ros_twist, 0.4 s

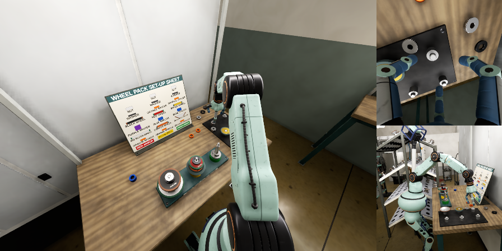R 503 -428 950, 15 -16 -97, 66 -72 22, 91, tips 0 -57 147, 45 26 146, -45 26 146. Base. Head -36 44. Camera 38 161 1536, 58 -43 -69, -59 -80 0

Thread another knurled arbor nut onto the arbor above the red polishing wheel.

twist: {linear: {x: -0.088, y: 0.094, z: -0.055}, angular: {x: 0.33, y: 0.25, z: -0.22}}
gripper: {position: 0.059}
thumb: {thumb_x: 0.000, thumb_y: 0.027, thumb_z: 0.000}
index: {index_x: -0.032, index_y: -0.018, index_z: -0.035}
middle: {middle_x: 0.030, middle_y: -0.018, middle_z: -0.035}
cmd_vel: {linear: {x: 0.000, y: 0.000}, angular: {z: 0.000}}
head: {pan: 0.00, tilt: 0.00}
